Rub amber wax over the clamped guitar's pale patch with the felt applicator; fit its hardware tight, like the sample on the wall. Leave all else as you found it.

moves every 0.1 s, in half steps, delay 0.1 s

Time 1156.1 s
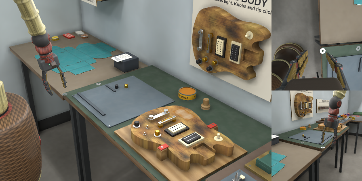C529 R395708642515598510581481556069e373548586

R497500496522500469460
R497504496522500469500
R497504496522500469500
R499506497524500465500
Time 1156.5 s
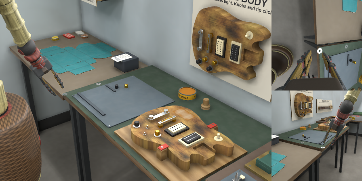C529 R395708642534591523575459552042e363557570

R500510496527500460500e466562479
R500514496530500459500
R497516501530500459500
R496516500531500458500
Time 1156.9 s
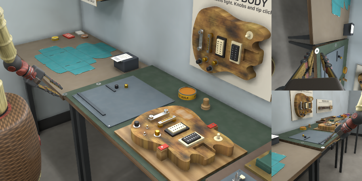C529 R395711642560569540557428540027e356570564

R496514495532500456500
R497512494530500459500e453586572
R497512494527500465500
R498514495520498472500e465578558
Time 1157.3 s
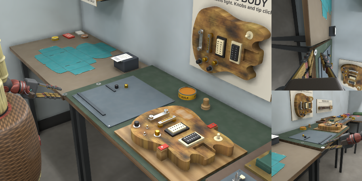C529 R394715642575543550535410524027e347585578

R499510493512500482500e474552550
R500506496506500490500
R500500496
hold
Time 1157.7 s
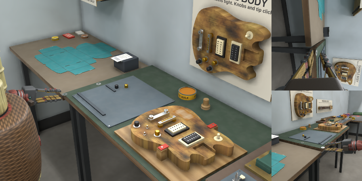C529 R393718642580526554521403515027e342597587

hold
hold
R498498499
hold
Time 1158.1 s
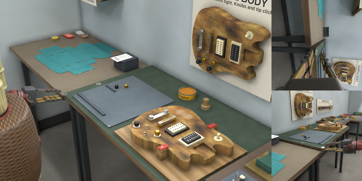C529 R393718641580526554521403515027e341597587

hold
R499498497
hold
hold
hold
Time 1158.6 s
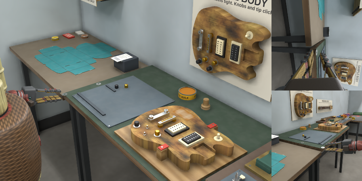C529 R393718642580526554521403515027e341597587

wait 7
R499494497
hold
hold
hold
R503498499e500502512
R506498501502500501500e502504517
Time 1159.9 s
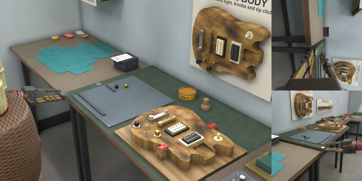C529 R393718642580526554521403515027e341597587

R509496505e505506519
R509498508503500499500e505506519
R512498507
R513500505
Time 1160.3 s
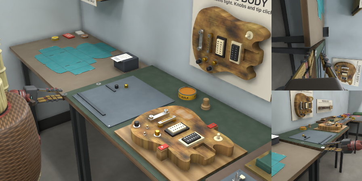C529 R395718643580525555521403514027e342597590

R509498505
R505498503
Re501498528
hold
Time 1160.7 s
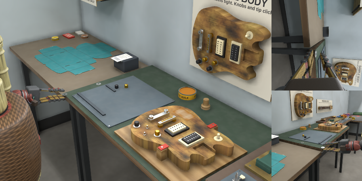C529 R397719644580525555521403514027e344598591

hold
R499496497500500500473
hold
hold
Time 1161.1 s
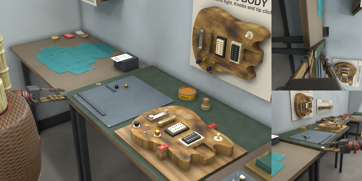C529 R397719645580525555521403514027e344598593

hold
hold
hold
hold
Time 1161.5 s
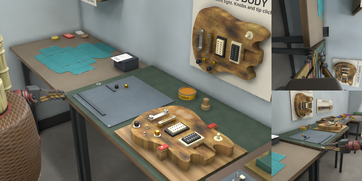C529 R397719645580525555521403514005e344598593

hold
hold
hold
hold
